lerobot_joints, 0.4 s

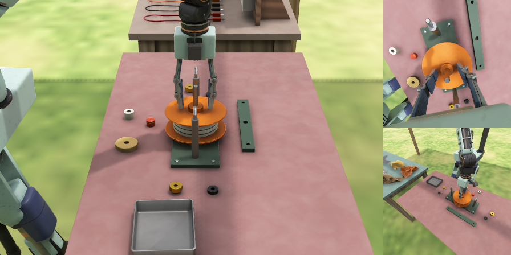R joints -9 42 28 101 -28 44 -42, 468 254 108, 1 0 -100, 100 5 0, 60. Torso joints 395. Base. Camera 570 -1074 805, -7 86 -50, 100 8 -1
{"j1.pos": -9.2, "j2.pos": 41.9, "j3.pos": 28.3, "j4.pos": 100.8, "j5.pos": -27.6, "j6.pos": 44.2, "j7.pos": -41.7, "grip.pos": 43, "t1.pos": 395.5, "forward.pos": 0.0, "left.pos": 0.0, "turn_left.pos": 0.0}

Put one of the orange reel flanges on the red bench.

{"j1.pos": -9.3, "j2.pos": 42.0, "j3.pos": 28.1, "j4.pos": 100.9, "j5.pos": -27.7, "j6.pos": 43.9, "j7.pos": -41.5, "grip.pos": 14, "t1.pos": 395.5, "forward.pos": -0.1, "left.pos": -0.1, "turn_left.pos": 0.0}
